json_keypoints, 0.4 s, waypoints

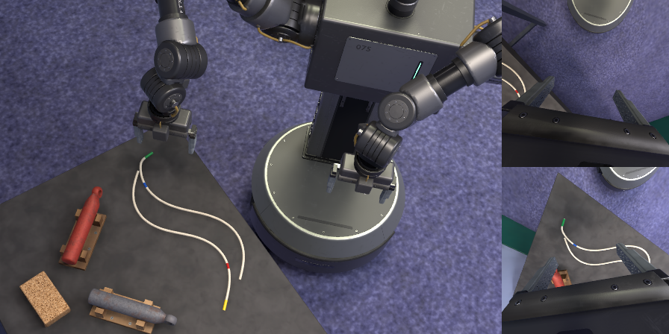R 426 -468 171, 0 0 -100, 0 100 0, 110. L 456 -19 178, 0 0 -100, 0 100 0, 110. Camera 1231 -226 1524, -50 -2 -86, -19 98 8
{"right": {"points": [425.8, -468.0, 291.1, 425.8, -533.0, 171.1, 425.8, -403.0, 171.1]}, "left": {"points": [456.4, -19.5, 298.0, 456.3, 45.5, 178.0, 456.4, -84.5, 177.9]}}

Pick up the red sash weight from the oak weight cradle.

{"right": {"points": [426.0, -468.5, 272.3, 426.0, -533.4, 152.3, 426.0, -403.4, 152.4]}, "left": {"points": [457.0, -19.9, 278.5, 457.1, 45.0, 158.5, 457.0, -85.0, 158.5]}}
